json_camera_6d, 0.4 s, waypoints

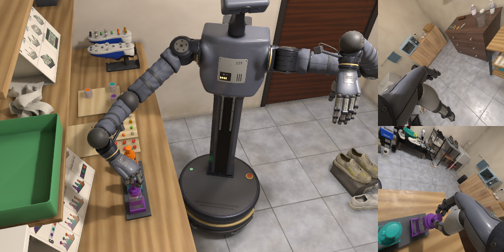R -209 208 1244, 3 75 66, 90 27 -35, 16, tips 15 28 124, 24 58 125, 5 60 125, -10 43 56, -22 42 51. L 492 -58 1123, -1 74 68, 15 -67 73, 96, tips 15 12 123, 21 -106 124, 4 -106 125, -13 -107 122, -28 -104 102. Base. Camera 1184, 1 -74 -68
{"right": {"position": [-0.209, 0.208, 1.244], "rotation": [0.443, -0.599, 0.667, 0.896, 0.273, -0.349], "gripper": 0.016, "thumb": [0.015, 0.028, 0.124], "index": [0.024, 0.058, 0.125], "middle": [0.005, 0.060, 0.125], "ring": [-0.010, 0.043, 0.056], "little": [-0.022, 0.042, 0.051]}, "left": {"position": [0.492, -0.058, 1.123], "rotation": [-0.989, -0.107, 0.103, 0.149, -0.669, 0.728], "gripper": 0.096, "thumb": [0.015, 0.012, 0.123], "index": [0.021, -0.106, 0.124], "middle": [0.004, -0.106, 0.125], "ring": [-0.013, -0.107, 0.122], "little": [-0.028, -0.104, 0.102]}, "base": [0.000, 0.000, 0.000]}

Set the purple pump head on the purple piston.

{"right": {"position": [-0.212, 0.214, 1.258], "rotation": [0.451, -0.585, 0.674, 0.892, 0.272, -0.361], "gripper": 0.001, "thumb": [0.016, 0.046, 0.118], "index": [0.022, 0.048, 0.122], "middle": [0.005, 0.055, 0.123], "ring": [-0.011, 0.043, 0.056], "little": [-0.021, 0.042, 0.051]}, "left": {"position": [0.492, -0.058, 1.123], "rotation": [-0.989, -0.107, 0.103, 0.149, -0.669, 0.729], "gripper": 0.096, "thumb": [0.015, 0.012, 0.123], "index": [0.021, -0.106, 0.124], "middle": [0.004, -0.106, 0.125], "ring": [-0.013, -0.107, 0.122], "little": [-0.028, -0.104, 0.102]}, "base": [0.000, 0.000, 0.000]}
